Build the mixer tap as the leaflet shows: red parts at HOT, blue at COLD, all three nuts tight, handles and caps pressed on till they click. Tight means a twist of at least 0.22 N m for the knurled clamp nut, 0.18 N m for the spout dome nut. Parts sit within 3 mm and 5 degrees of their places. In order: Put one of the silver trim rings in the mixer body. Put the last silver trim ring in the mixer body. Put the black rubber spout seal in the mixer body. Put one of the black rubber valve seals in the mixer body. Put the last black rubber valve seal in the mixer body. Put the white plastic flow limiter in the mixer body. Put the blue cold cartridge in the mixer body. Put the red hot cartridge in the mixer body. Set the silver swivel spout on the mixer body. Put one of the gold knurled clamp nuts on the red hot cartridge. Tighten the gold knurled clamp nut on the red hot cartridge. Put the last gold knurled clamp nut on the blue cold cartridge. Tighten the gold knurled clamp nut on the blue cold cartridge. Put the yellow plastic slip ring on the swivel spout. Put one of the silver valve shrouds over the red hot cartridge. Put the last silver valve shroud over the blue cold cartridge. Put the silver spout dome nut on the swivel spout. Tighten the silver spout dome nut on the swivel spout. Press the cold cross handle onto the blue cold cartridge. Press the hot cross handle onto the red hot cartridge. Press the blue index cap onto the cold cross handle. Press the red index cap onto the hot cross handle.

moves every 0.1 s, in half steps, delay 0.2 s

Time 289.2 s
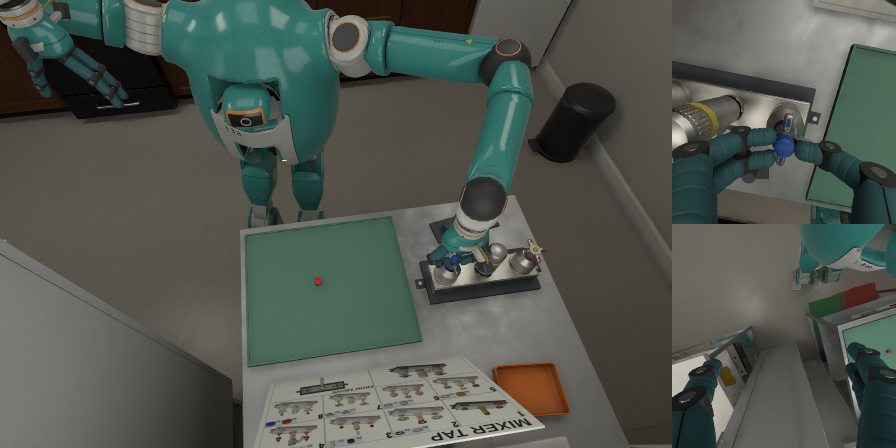C560 R379621393500600501599500488126t500425646i512574647m488574647e323592432 L564689337506600500404506473017t500518628i512484630m488484630e580620408

Li500499500
L498498500t500503502i500501500
L492480499
L482464499
L452470499t500499500
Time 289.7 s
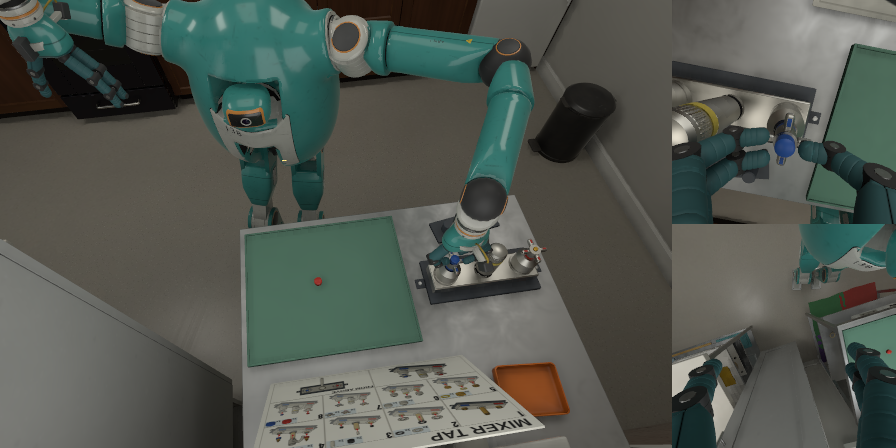C560 R379621393500600501599500488126t500425646i512574647m488574647e323592432 L564689337506600500404506473026t500522629i512479630m488480630e580620408

L421492499502500500500t500498499
L408516497502500502500e483510463
L404530494
L404536496502500502500t500499500
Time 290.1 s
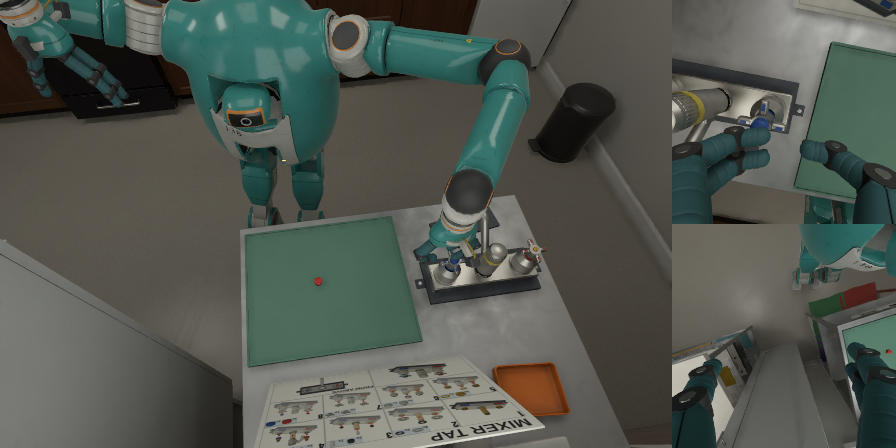C560 R379621393500600501599500488126t500425646i512574647m488574647e323592432 L554684337506600500404506473026t500523630i512480630m488480630e579620405

L403538498
L403538498
L403538498500500502500
L406538496499500504500
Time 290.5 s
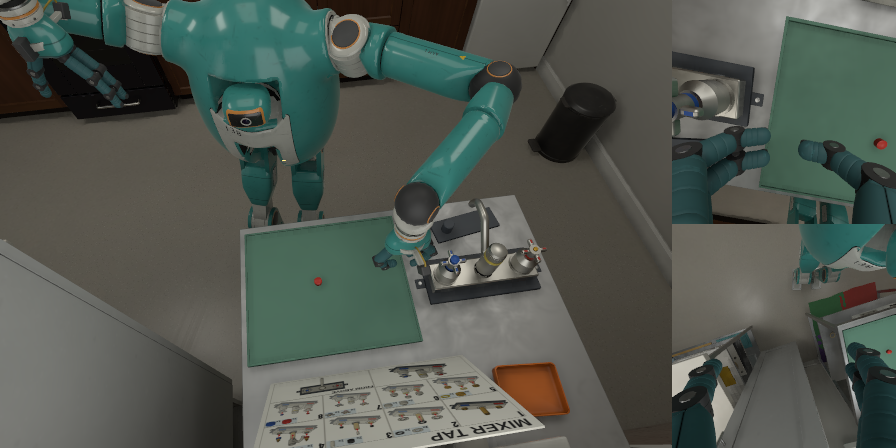C560 R379621393500600501599500488126t500425646i512574647m488574647e323592432 L533691336505600501404505473025t500522629i512480630m488480630e573625396

L406536496
L406536496
L406536496502500502500
L410538497
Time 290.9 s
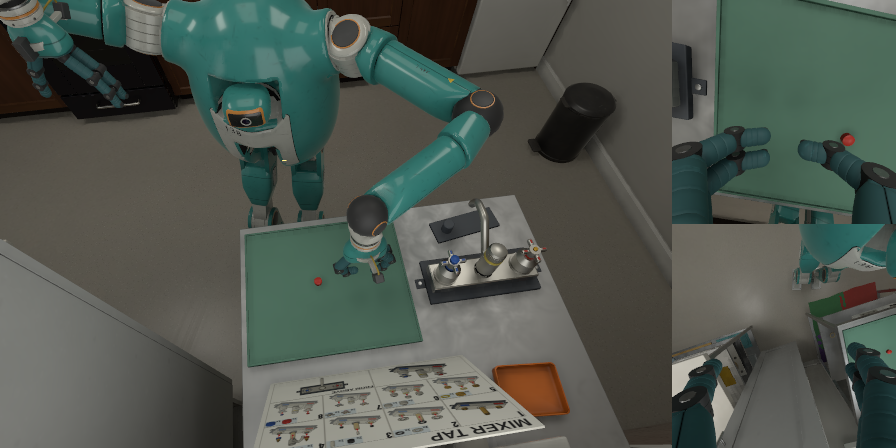C560 R379621393500600501599500488126t500425646i512574647m488574647e323592432 L512699335503600501404503473025t500521629i512480630m488480630e565632385

L417536498500502502500e447524462
L439534499
L462528498
L482518499
